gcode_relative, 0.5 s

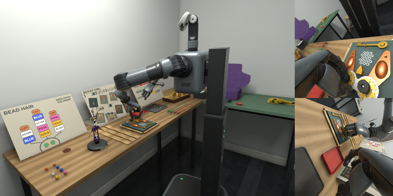R 520 -204 918, 44 1 -90, -8 100 -3, 29, tips 17 15 108, 27 77 109, 6 44 74, -13 40 67. L 456 74 855, 1 1 -100, 74 68 1, 34, tips 17 -22 123, 26 -72 125, 6 -72 125, -13 -40 66. Base. Camera -272 1169 1378, 47 -84 -28, -88 -48 -4

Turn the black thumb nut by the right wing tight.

T1 G91 G1 X0.0 Y0.0 Z0.0 A0.0 B0.0 C0.0 S28.5
T2 G91 G1 X-1.3 Y0.6 Z-0.8 A-0.6 B0.1 C49.5 S34.1
